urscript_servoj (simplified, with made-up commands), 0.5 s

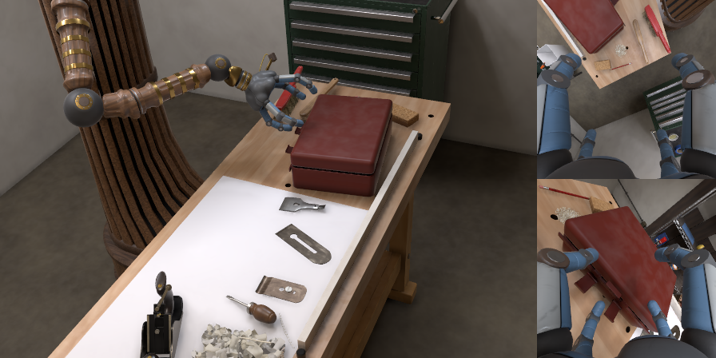R joints 64 51 -111 117 3 -50 144, 726 -98 170, 79 30 -54, 36 -93 0, 134, tips 0 -77 179, 77 0 179, 0 77 179, -78 0 178. L joints -35 107 88 75 -105 -96 -24, 796 266 539, 0 -1 -100, -95 -30 0, 195, tips 0 110 179, 110 0 179, 0 -110 179, -110 0 179. Torso joints 536. Camera 1497 -1628 1215, -41 68 -61, 89 45 -9
right: servoj([1.1090, 0.8814, -1.9364, 2.0342, 0.0488, -0.8797, 2.5195])
right: rq_move(80)
right: set_thumb([0.000, -0.077, 0.179])
right: set_index([0.077, 0.000, 0.179])
right: set_middle([0.000, 0.077, 0.179])
right: set_ring([-0.078, 0.000, 0.178])
left: servoj([-0.6085, 1.8732, 1.5361, 1.3117, -1.8380, -1.6819, -0.4167])
left: rq_move(0)
left: set_thumb([0.000, 0.110, 0.179])
left: set_index([0.110, 0.000, 0.179])
left: set_middle([0.000, -0.110, 0.179])
left: set_ring([-0.110, 0.000, 0.179])
set_torso([0.536])

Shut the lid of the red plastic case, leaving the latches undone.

right: servoj([1.1572, 0.9729, -1.9345, 2.2830, 0.1806, -1.1066, 2.5153])
right: set_index([0.078, 0.000, 0.179])
right: set_ring([-0.077, 0.000, 0.178])
left: servoj([-0.6070, 1.8717, 1.5373, 1.3098, -1.8368, -1.6807, -0.4160])
